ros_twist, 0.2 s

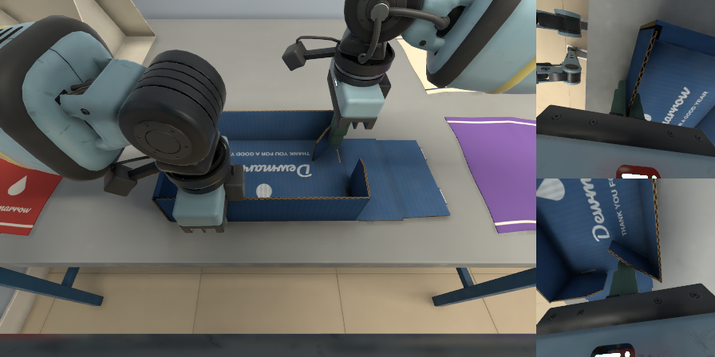R 522 -116 56, 0 1 -100, 100 0 0, 0. L 392 74 19, 0 0 -100, 100 1 0, 2. Base. Head 0 56. Camera 229 0 365, 56 0 -83, 0 -100 0

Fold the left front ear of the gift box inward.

right_twist: {linear: {x: -0.025, y: -0.074, z: 0.109}, angular: {x: 0.00, y: 0.00, z: 0.00}}
right_gripper: {position: 0.000}
left_twist: {linear: {x: 0.000, y: 0.000, z: 0.000}, angular: {x: 0.00, y: 0.00, z: 0.00}}
left_gripper: {position: 0.000}
cmd_vel: {linear: {x: 0.000, y: 0.000}, angular: {z: 0.00}}
head: {pan: 0.00, tilt: 0.00}
